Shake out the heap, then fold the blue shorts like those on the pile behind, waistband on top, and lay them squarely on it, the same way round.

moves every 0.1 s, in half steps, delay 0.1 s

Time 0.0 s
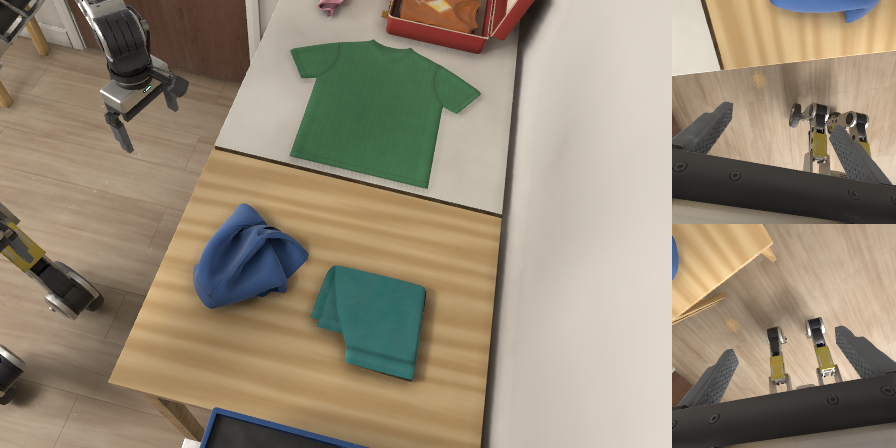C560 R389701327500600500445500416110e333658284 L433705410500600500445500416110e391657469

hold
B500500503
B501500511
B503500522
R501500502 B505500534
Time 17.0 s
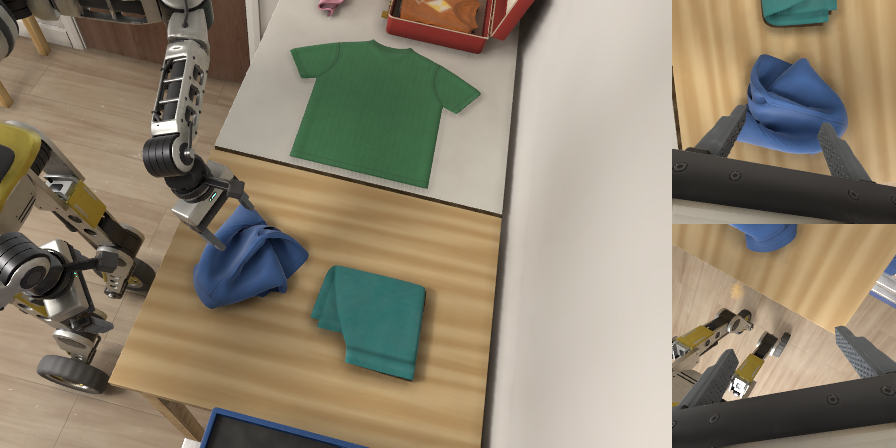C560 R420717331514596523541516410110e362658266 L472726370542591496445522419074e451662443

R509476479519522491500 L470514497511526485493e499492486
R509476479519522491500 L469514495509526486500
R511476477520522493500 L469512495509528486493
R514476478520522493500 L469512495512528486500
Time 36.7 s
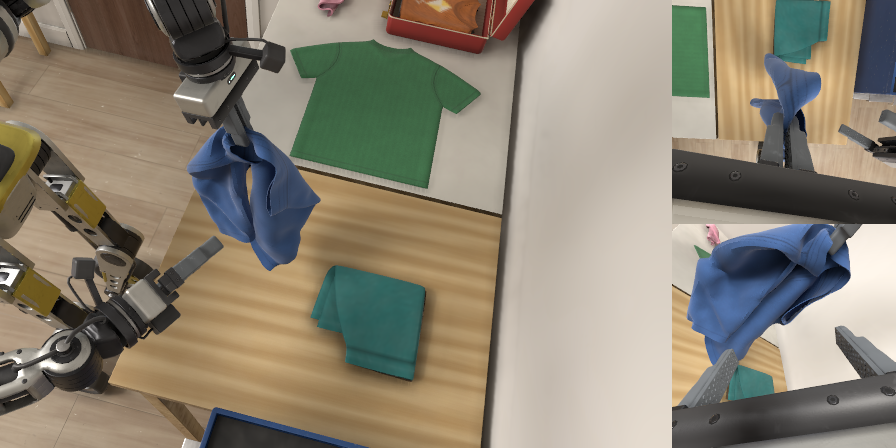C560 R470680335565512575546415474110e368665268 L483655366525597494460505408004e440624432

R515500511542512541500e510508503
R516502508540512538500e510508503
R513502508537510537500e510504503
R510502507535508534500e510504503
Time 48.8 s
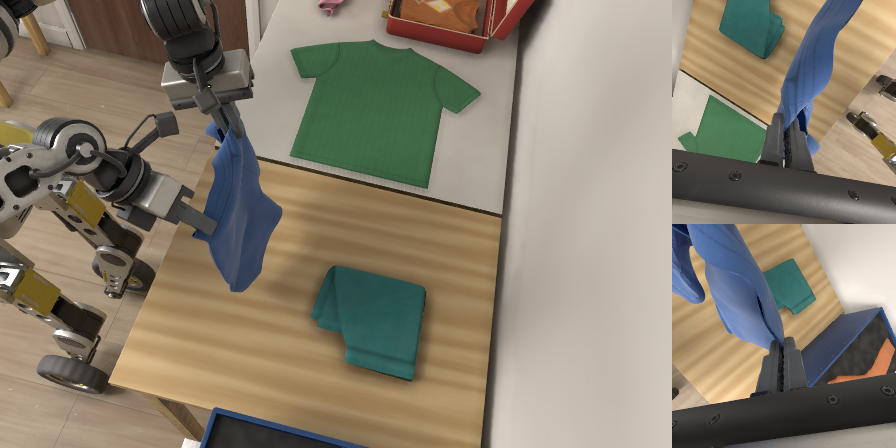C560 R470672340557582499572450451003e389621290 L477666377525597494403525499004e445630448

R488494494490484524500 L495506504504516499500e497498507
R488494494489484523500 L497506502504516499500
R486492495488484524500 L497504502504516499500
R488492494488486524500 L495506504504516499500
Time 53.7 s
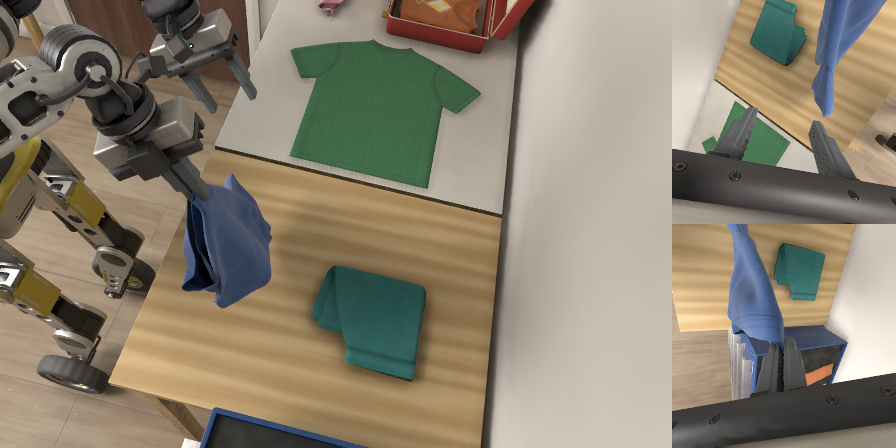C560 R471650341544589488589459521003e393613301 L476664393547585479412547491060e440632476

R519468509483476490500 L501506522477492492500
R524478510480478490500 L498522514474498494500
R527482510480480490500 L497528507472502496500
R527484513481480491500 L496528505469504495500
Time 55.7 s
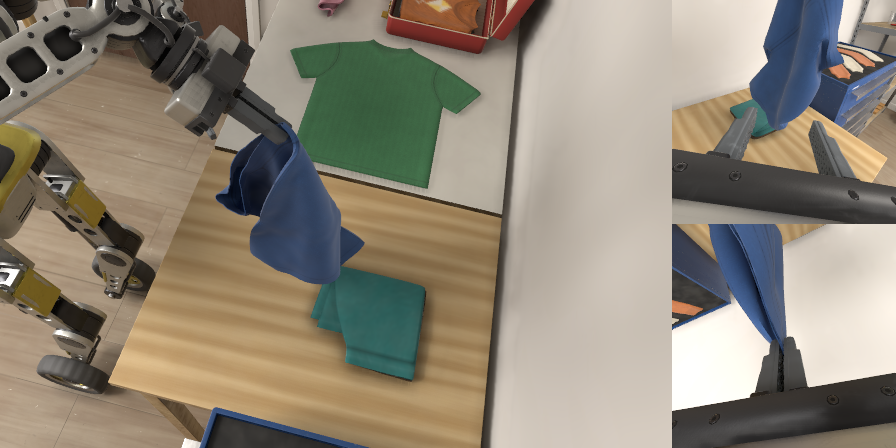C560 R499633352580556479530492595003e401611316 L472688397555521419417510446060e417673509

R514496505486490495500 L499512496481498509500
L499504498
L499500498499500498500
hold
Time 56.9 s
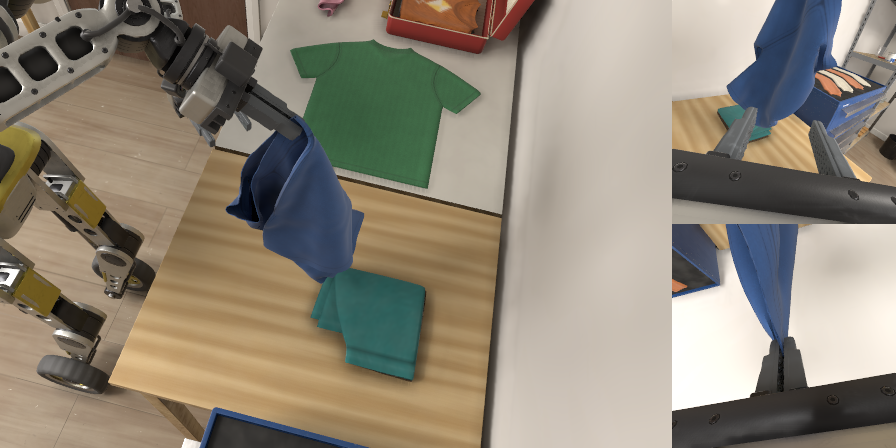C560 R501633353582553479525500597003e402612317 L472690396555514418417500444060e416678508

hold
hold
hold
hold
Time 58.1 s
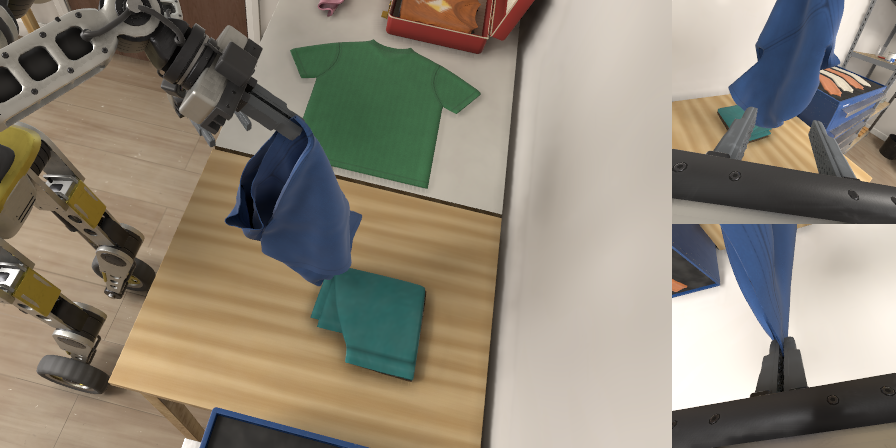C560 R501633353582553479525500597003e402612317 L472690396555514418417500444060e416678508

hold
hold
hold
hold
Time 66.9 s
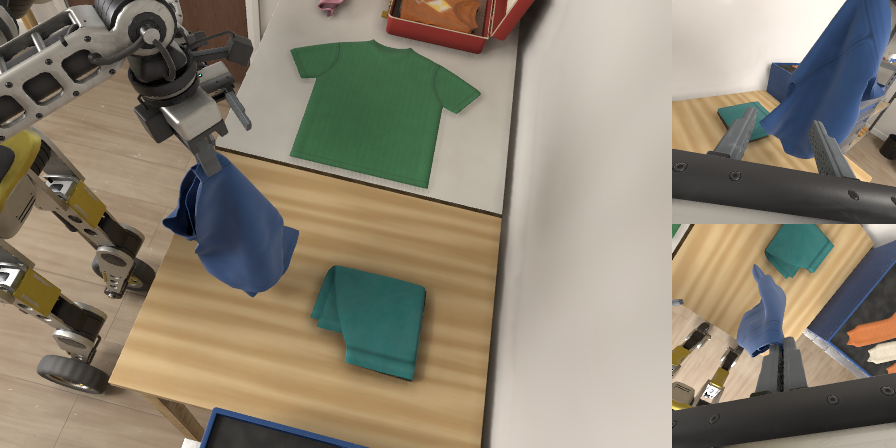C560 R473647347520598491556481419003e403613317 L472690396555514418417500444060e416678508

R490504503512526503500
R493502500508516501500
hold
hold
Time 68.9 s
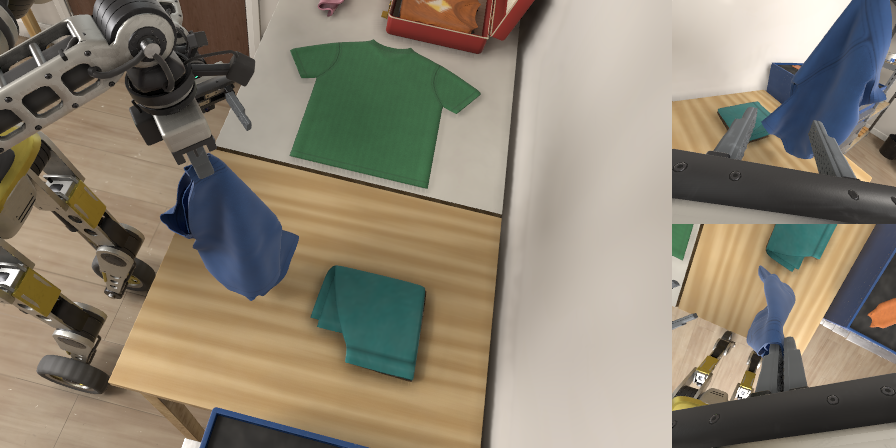C560 R472648347517598496543489411003e402613315 L472690396555514418417500444060e416678508

hold
hold
hold
hold
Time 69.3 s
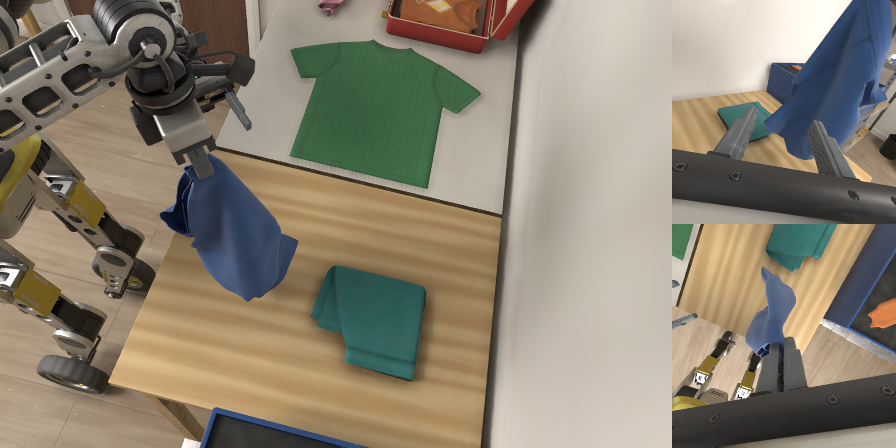C560 R472648347517599496543489411003e402613315 L472690396555514418417500444060e416678508

hold
hold
hold
hold
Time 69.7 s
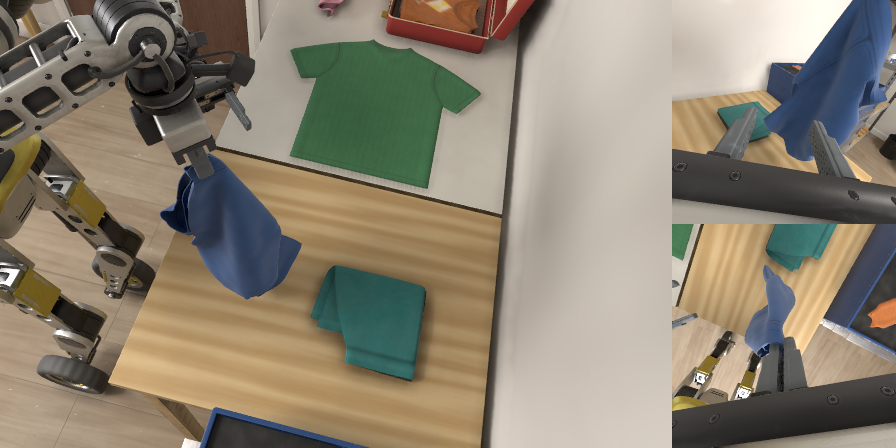C560 R472648347517599496543489411003e402613315 L472690396555514418417500444060e416678508

hold
hold
hold
hold
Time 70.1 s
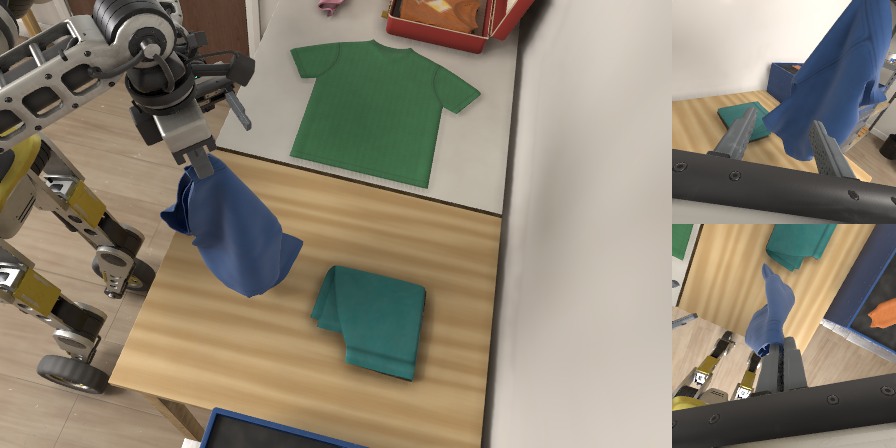C560 R472648347517599496543489411003e402613315 L472690396555514418417500444060e416678508

hold
hold
hold
hold
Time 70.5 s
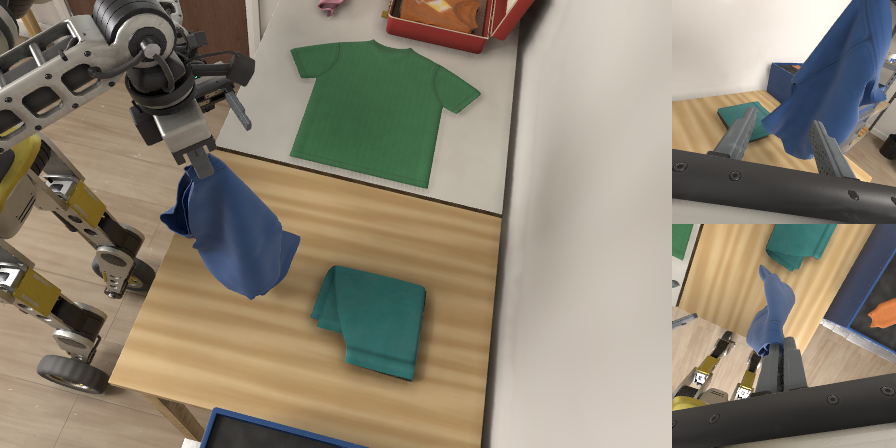C560 R472648347517599496543489411003e402613315 L472690396555514418417500444060e416678508

hold
hold
hold
R506500495503512498500 L497496492511500492500
R511502492505524494500 L495492486522502486496e525470490
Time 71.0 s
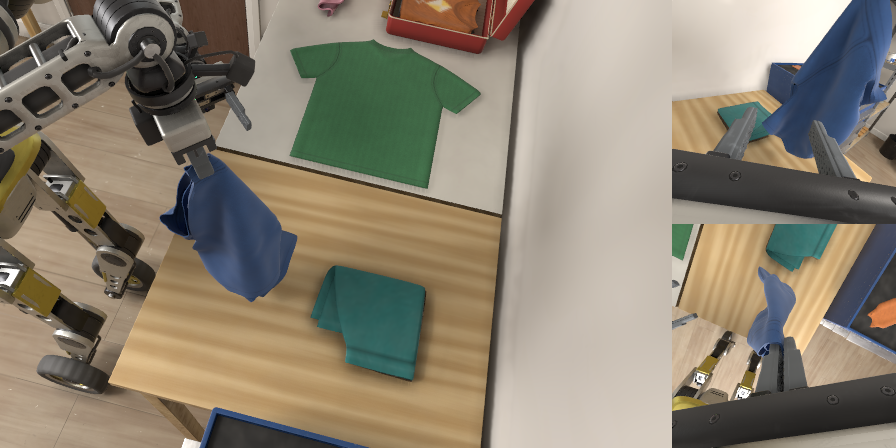C560 R472648347517598496542489410003e402613315 L472690396555514418417501444060e417677508

R513504488507530493500 L494490482525502484500e529466489
R513504488507528493500 L494490482527500483494
R515502489507528493500e495496496 L493492483527500483500
R515502489507528493500e494494499 L494492485527502483500
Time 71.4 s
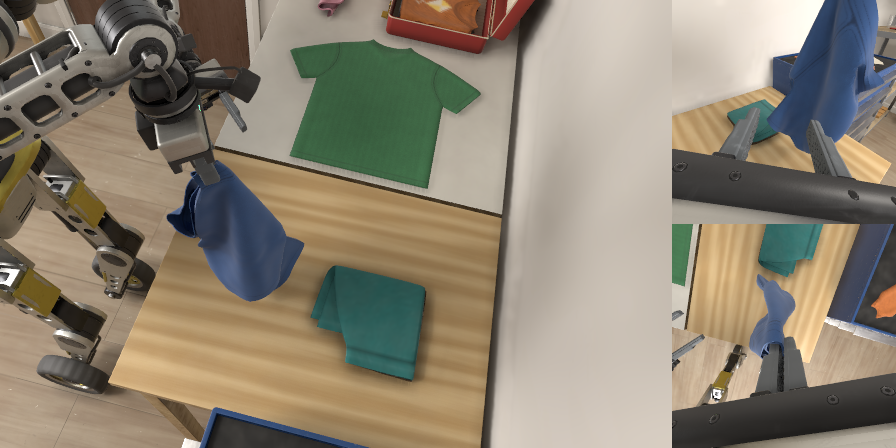C560 R475649345521598497522492403003e402613314 L471688392557523421418522447054e423671505

R515502489505528494500e496496498 L494490485527502483500
R513504488504528492500e499500496 L494490485527502483496
R513504488506528491500e498500494 L494490485527502483500
R513504488507528493500e498500497 L494490485525500484500
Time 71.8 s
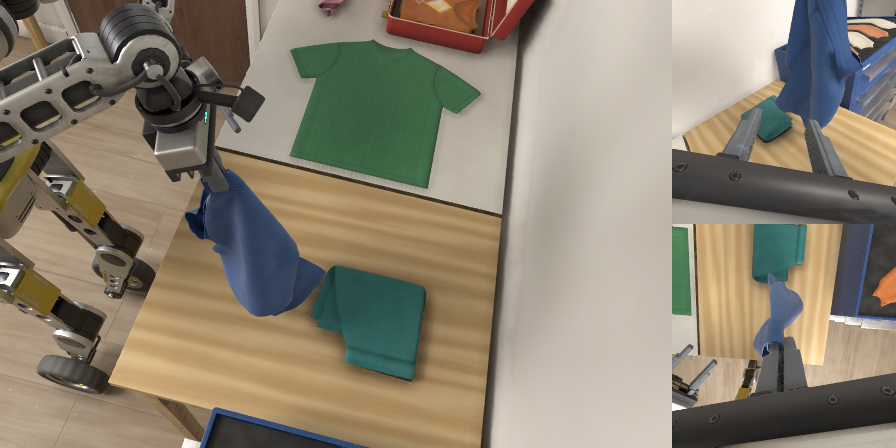C560 R478649342526597495501495400003e401613313 L470686389559531426422543455050e429667501

R513502488507528493500 L494488482524500482500
R515502489505528494500 L495490484526502481496
R513502488505528494500 L495490484527502483500
R515502489507528493500 L494490485525500484500
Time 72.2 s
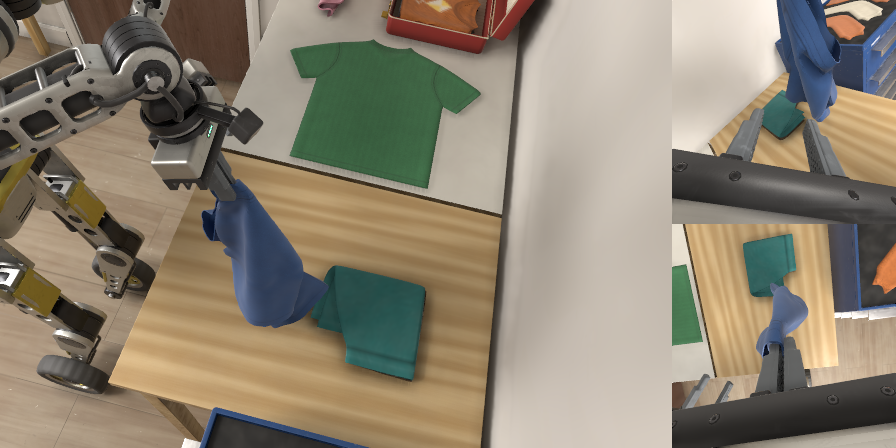C560 R481650340529595494479500402003e401613313 L469684385563537432428561466046e435663494

R513504488506528491500 L494488485525500484500
R512504489504526492500 L495488484527502483497
R510500493504518495500 L492492476525502484500
R506500495505512496500 L489494468525502487500
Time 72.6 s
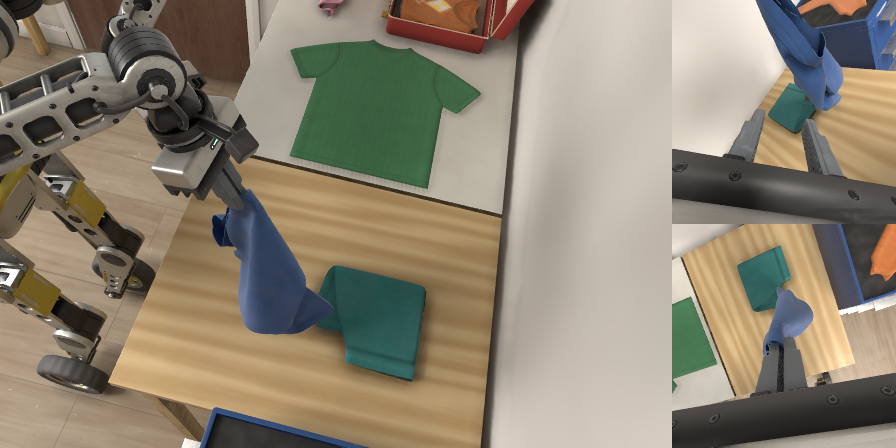C560 R484651337533594492461506408003e401613313 L467681381568541439437575481043e441658485

R503500498503510498500 L487494465526502488500
R502500496502510496500 L487492465526502488497
R502500499502508496500 L488492467526504488500e519460434
R502500499503508498500 L488494467528504487500
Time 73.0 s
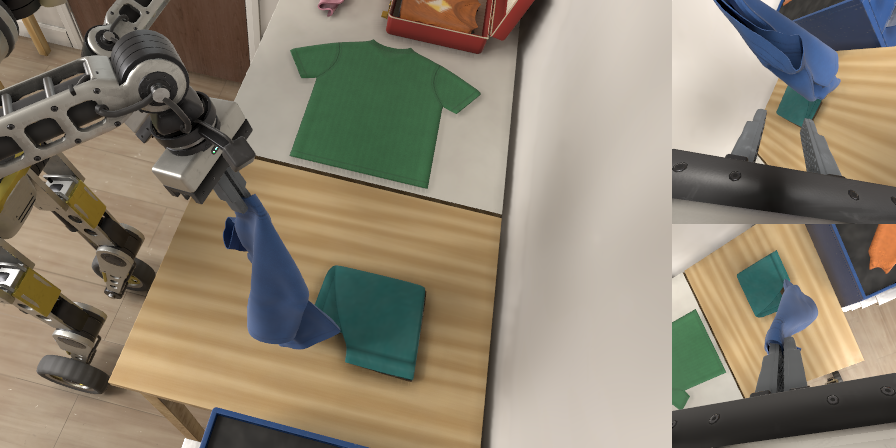C560 R485651337535593491454509412003e401613312 L464680374571546446444583497040e447651471

R503500498503508498500e498494504 L490492465528502487500
R503500498503508498500 L489492464526502488496
R503498498503510498500 L487494465525504487500
R502498499502508496500 L488494469523504488500
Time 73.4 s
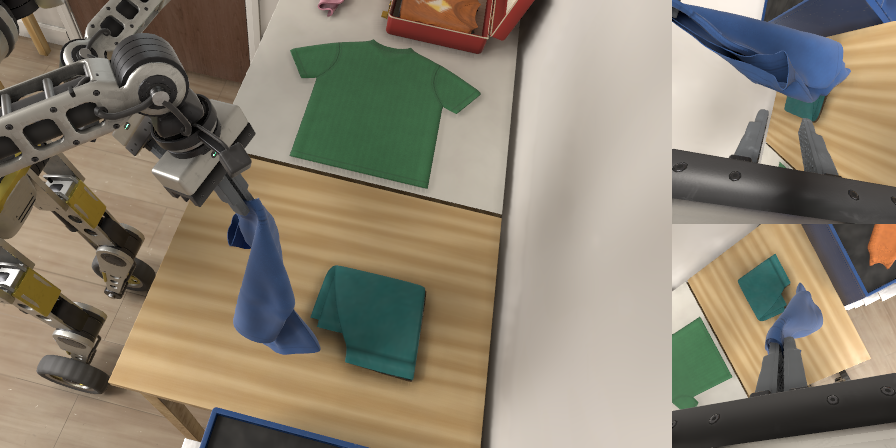C560 R485651336535593491449512415003e401612313 L462678366574549454452586516036e449644456

R502500499500504497500 L491494481515502494500
L497498492
hold
hold
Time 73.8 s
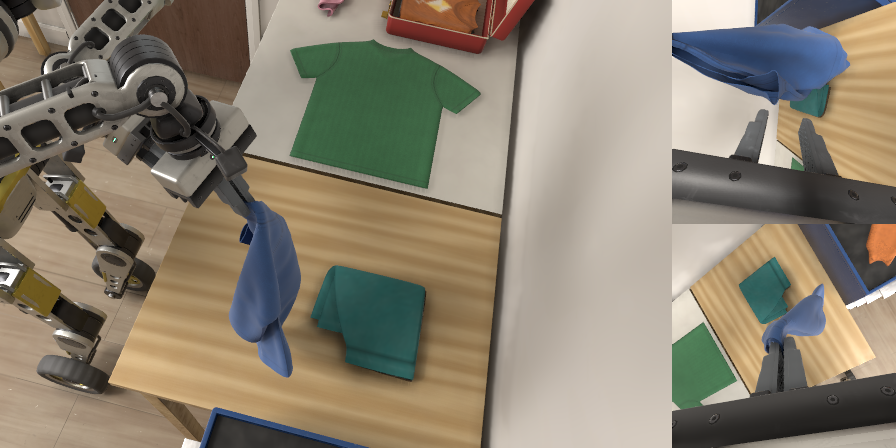C560 R486651336537593491447513416003e400612312 L461678363576550458456586525036e449641451

hold
hold
hold
hold
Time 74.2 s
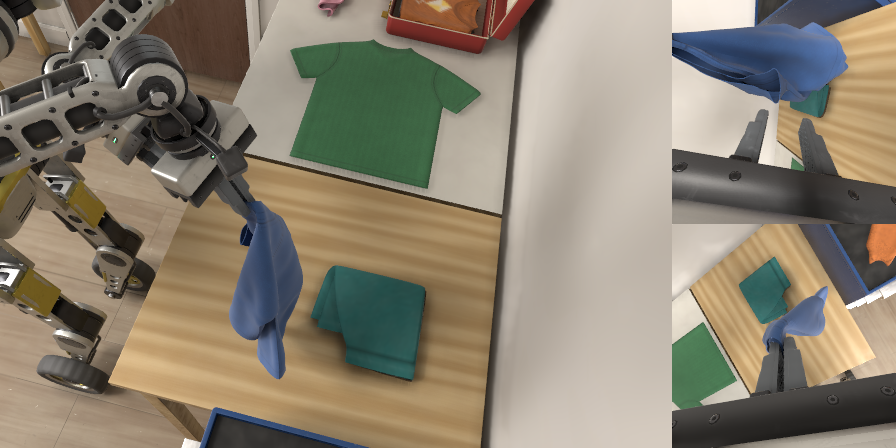C560 R486651336536593491447513416003e400612312 L461678363576550458456586525036e449641451

hold
hold
hold
hold
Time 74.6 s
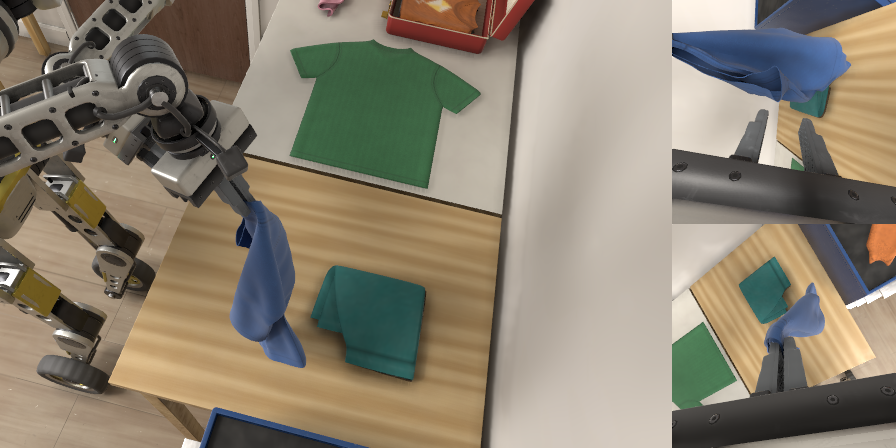C560 R486651336536593491447513416003e400612312 L461678363575550458456586525036e449641451

hold
hold
hold
hold
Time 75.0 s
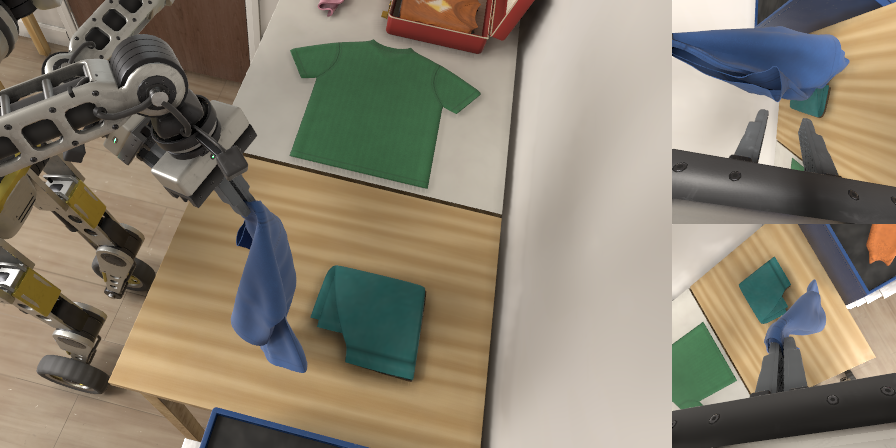C560 R486651336536593491447513416003e400612312 L461678363575550458456586525036e449641451

hold
hold
hold
hold
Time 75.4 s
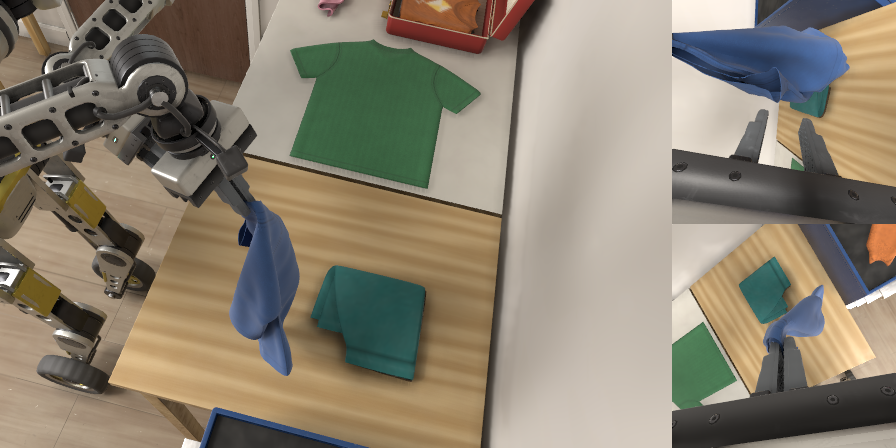C560 R486651336536593491447513416003e400612312 L461678363575550458456586525036e449641451

hold
hold
hold
hold
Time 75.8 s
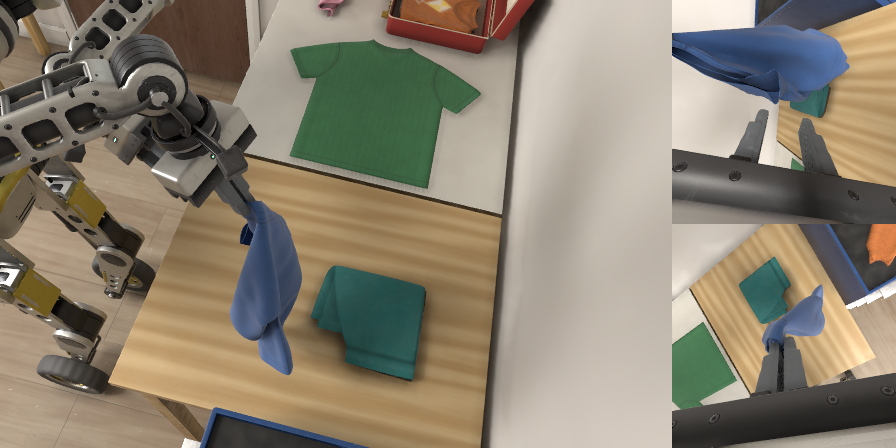C560 R486651336536593491447513416003e400612312 L461678363575550458456586525036e449641451

hold
hold
hold
hold
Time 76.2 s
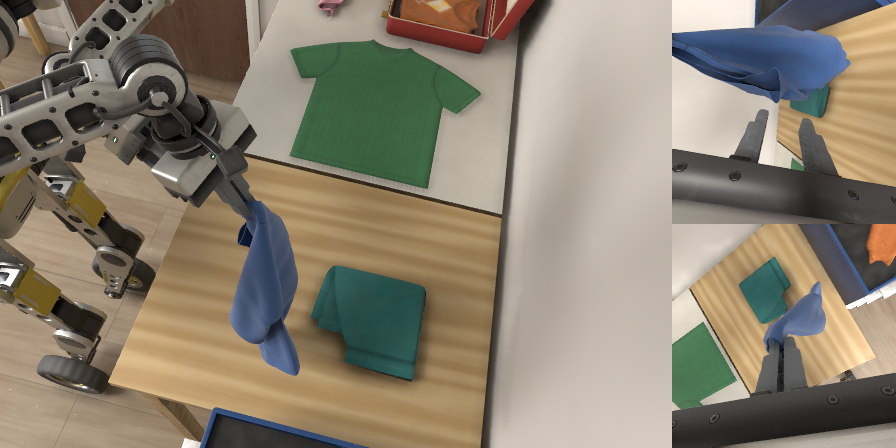C560 R486651336536593491447513416003e400612312 L461678363575550458456586525036e449641451

hold
hold
hold
hold
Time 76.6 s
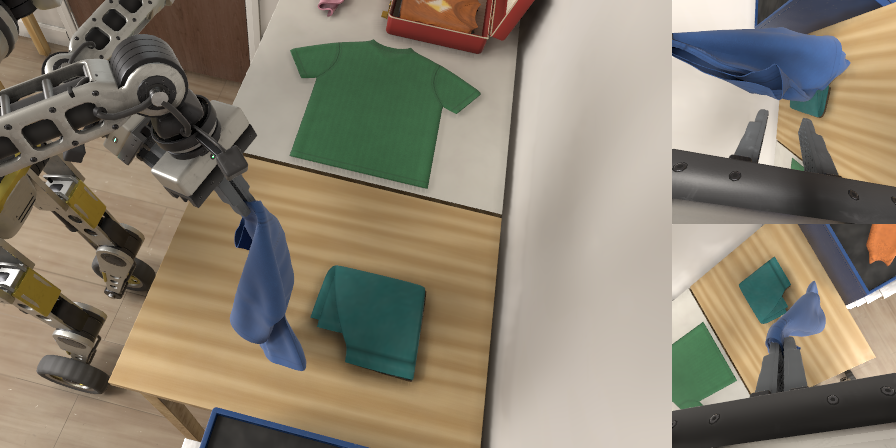C560 R486651336536593491447513416003e400612312 L461678363575550458456586525036e449641451

hold
hold
hold
hold
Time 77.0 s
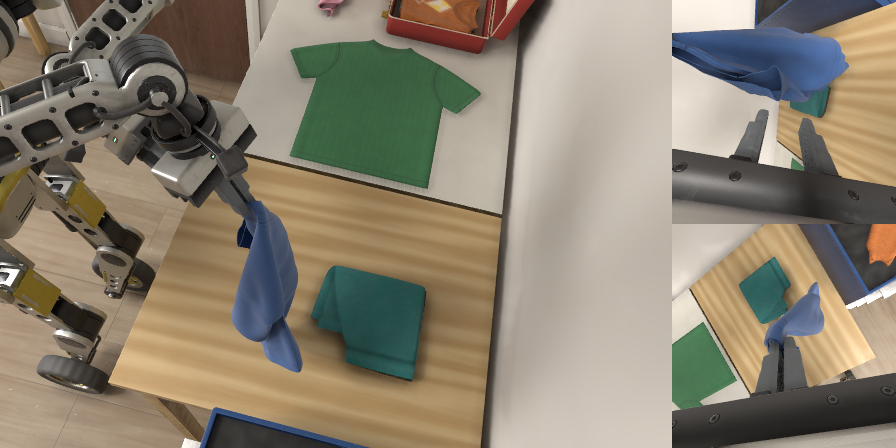C560 R486651336536593491447513416003e400612312 L461678363575550458456586525036e449641451

hold
L504500492490490503500
L509502486478480504500
L511506482476476505500
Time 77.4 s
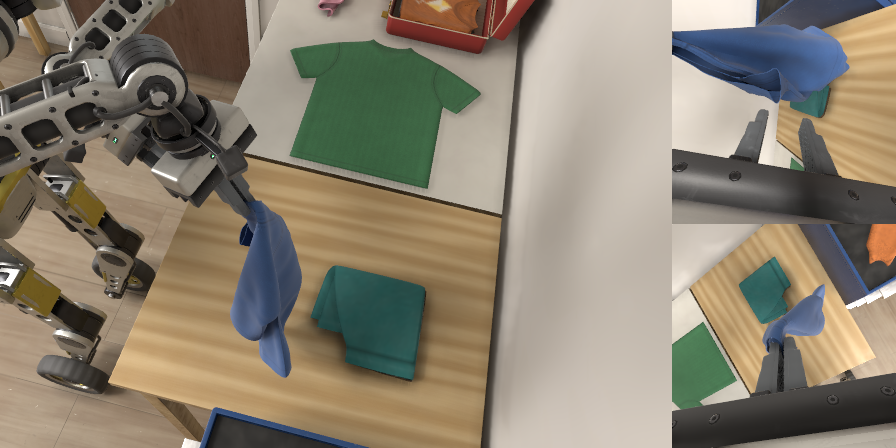C560 R486651336536593491447513416003e400612312 L461678362577549459454587518036e450643448

L511506482476476505500
L511504482476476505500
L511504482476476505500
L511504482476476505500
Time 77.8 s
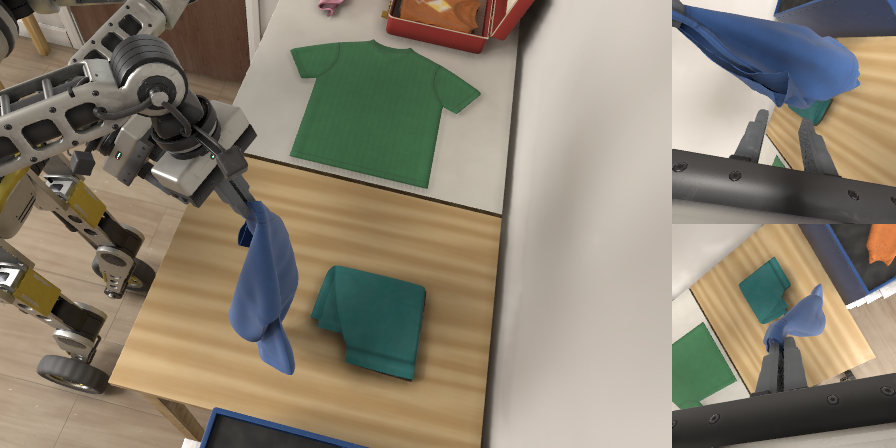C560 R486651336536593491447513416003e400612312 L464679358582545465450586493036e450648441

L511504482475476506500
L510504483475476506500e496516464
L510504483476476505500e495516462
L510506483476476505500e495518466
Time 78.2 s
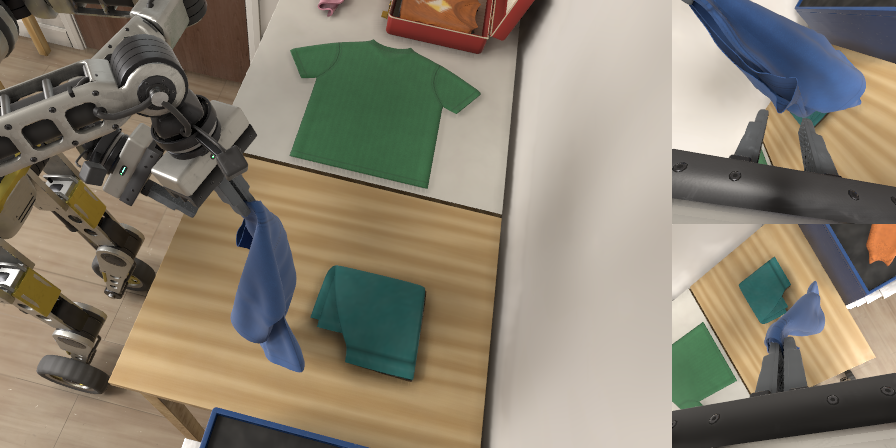C560 R486651336536593491447513416003e400612312 L467680354586543473450580468036e450652433

L510506483475476503500
L510506483476476505500
L510504483476476505500
L510504483476476505500
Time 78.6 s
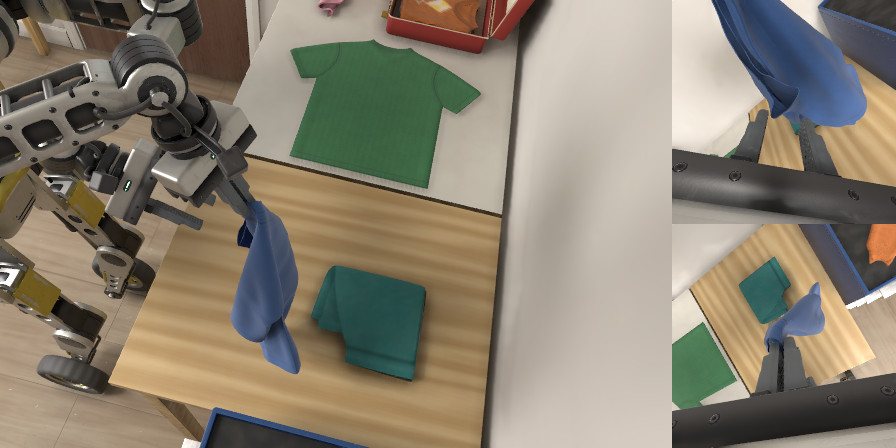C560 R486651336536593491447513416003e400612312 L469681350589542481455571445036e448657426

L510504483476476505500
L510506483476478505500
L510506483476478505500
L510506483476476505500
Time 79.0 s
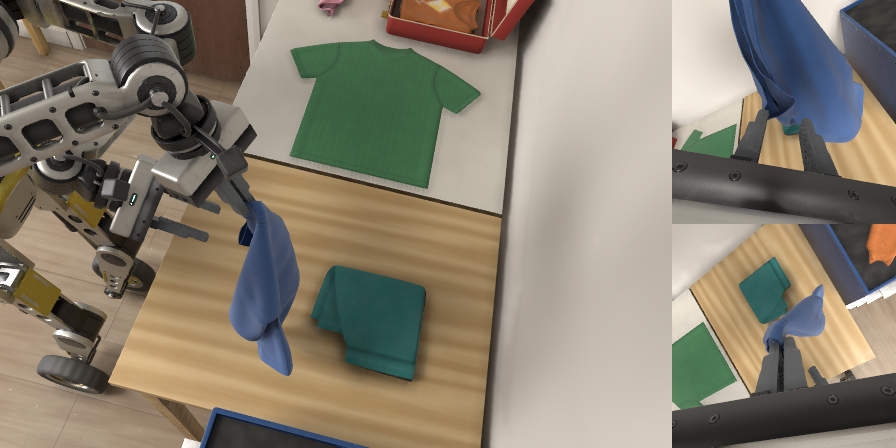C560 R486651336536593491447513416003e400612312 L471682346590543490464557426036e446661419

L509506481476476505500
L509506481475476503500
L508506484478478504500
L503504490487488502500
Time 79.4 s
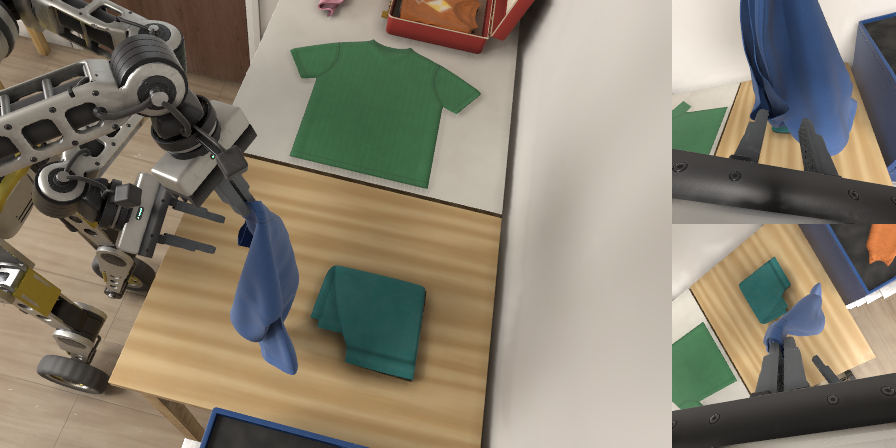C560 R486651336536593491447513416003e400612312 L473684342589545499478541412036e442665412

L500500497
hold
L500500500500500500500
hold
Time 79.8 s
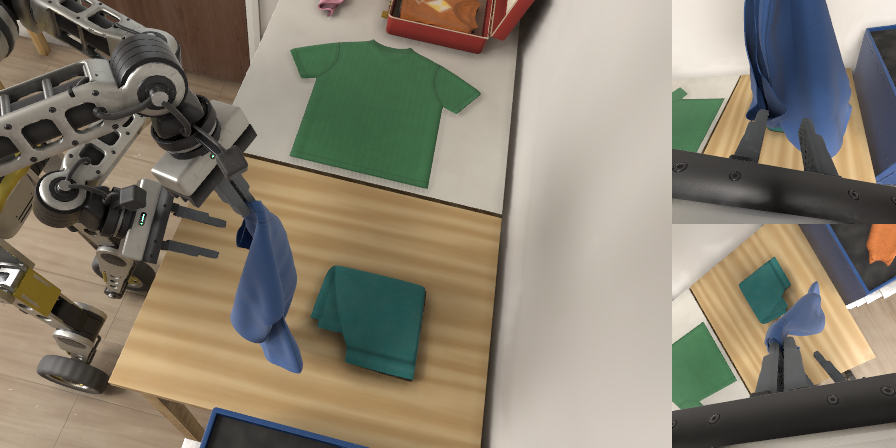C560 R486651336536593491447513416003e400612312 L474684342589545500481538409036e442665411

L500500500
hold
hold
hold
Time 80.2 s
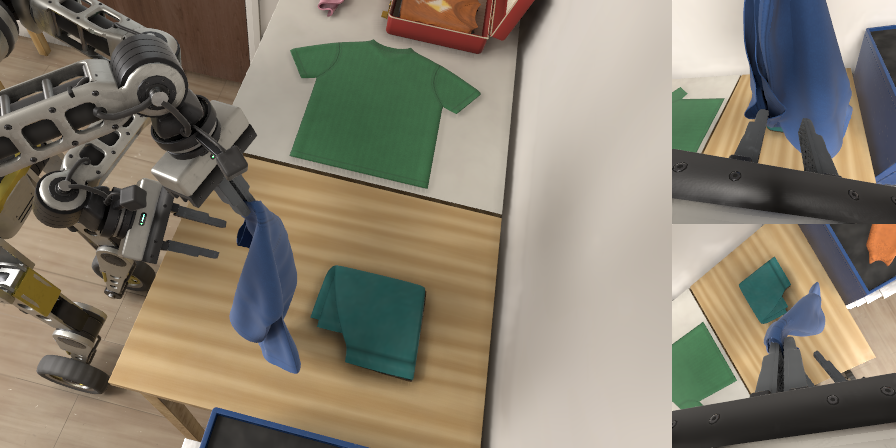C560 R486651336536593491447513416003e400612312 L474684342589545500481538409036e442665411

hold
hold
hold
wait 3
L502500499505502511500
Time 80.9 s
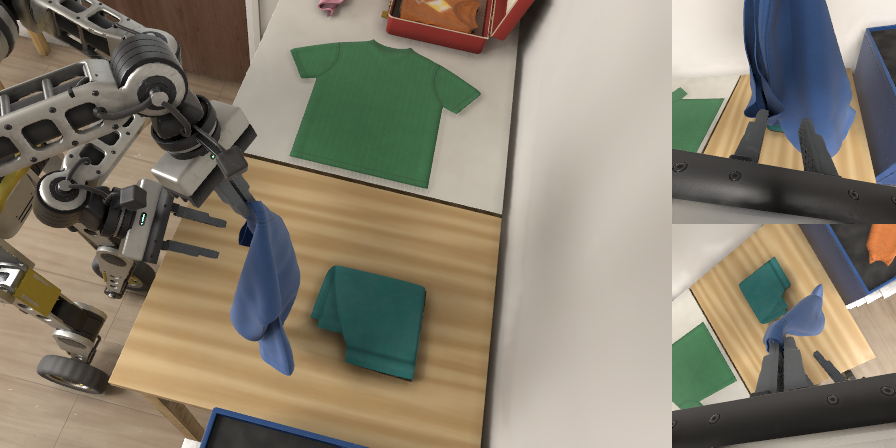C560 R486651336536593491447513416003e400612312 L474684342589545500481538409036e442665411

L504498499512502521500
L506496498516502523500e496478491
L506498498516502523500
L503498498515502524500
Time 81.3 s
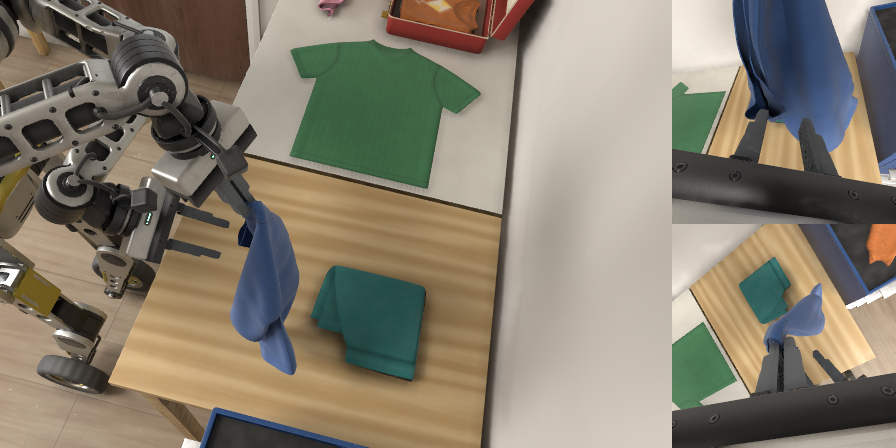C560 R486651336536593491447513416003e400613312 L475684341582557504474543414036e441662410

Re500498500 L502498499515502524500e492476486
L504498499515502524500e491466487
L506498501515502521500e490464490
L511506502509500513500e494474495
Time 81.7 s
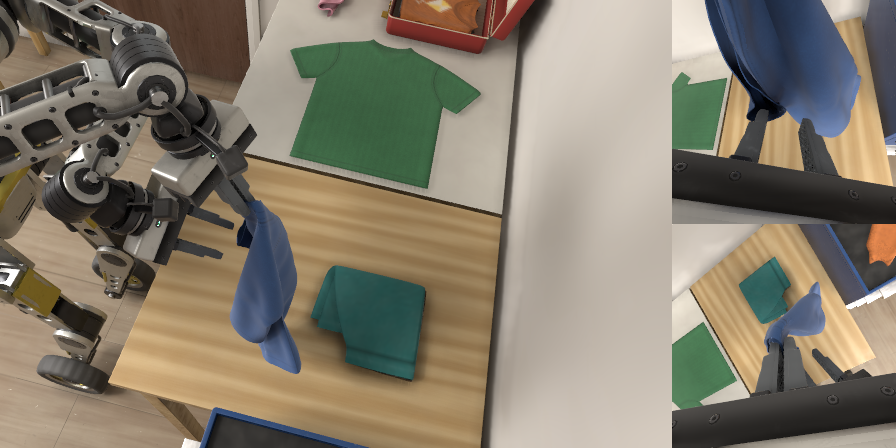C560 R486651336536593491447513416003e400613313 L476683341571570510465547419036e439656407

L517516503
L521522505
L522522504
L522522504
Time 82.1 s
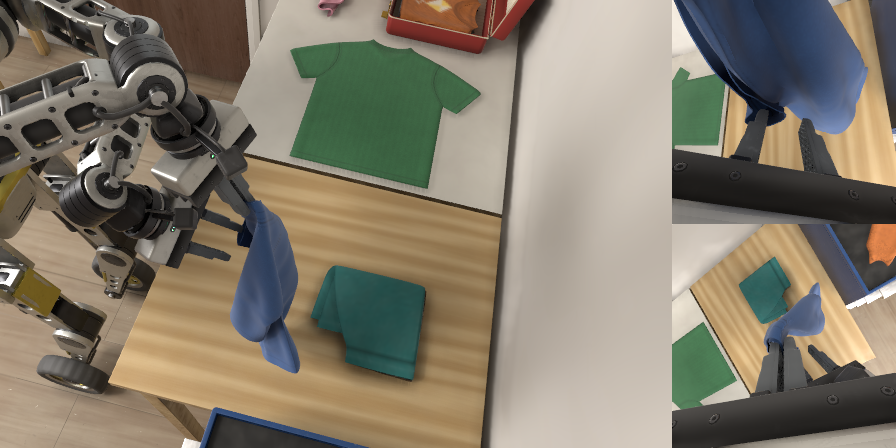C560 R486651336536593491447513416003e400612312 L479687342568572512463548420036e439656407

L521522505
L521522505
L520520503
L511512502
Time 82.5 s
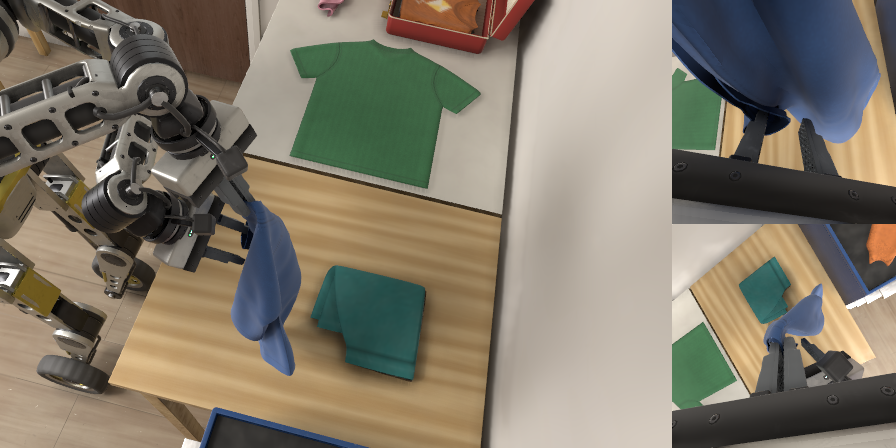C560 R486651336536593491447513416003e400612312 L484692343568572512463548420036e440658408

hold
hold
hold
hold
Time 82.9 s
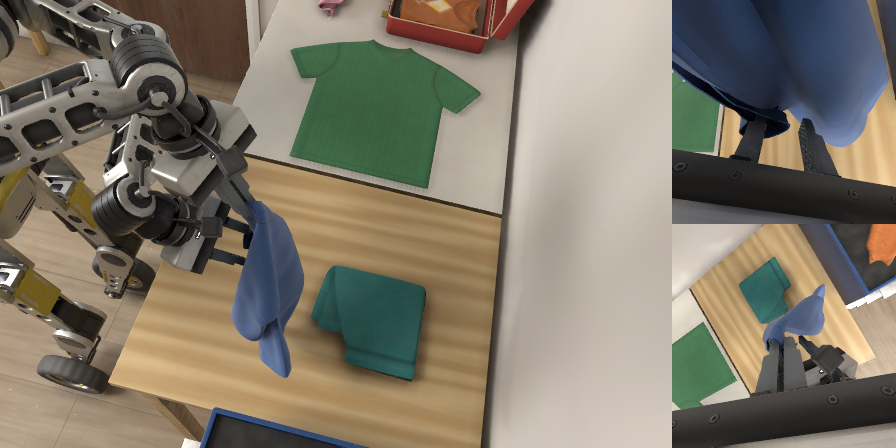C560 R486651336536593491447513416003e400612312 L485693343568572512463548420036e440659408

hold
hold
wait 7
L500502500500500500490
L502504499500500500480
